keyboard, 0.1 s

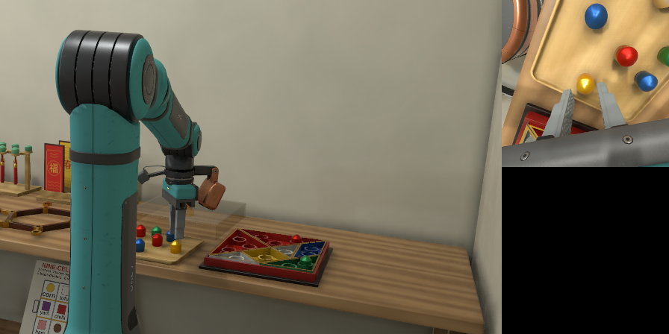R -150 411 1340, 0 100 0, -42 0 91, 31. Camera 468, 1 18 98, 100 -7 0

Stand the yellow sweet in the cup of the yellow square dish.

> f4
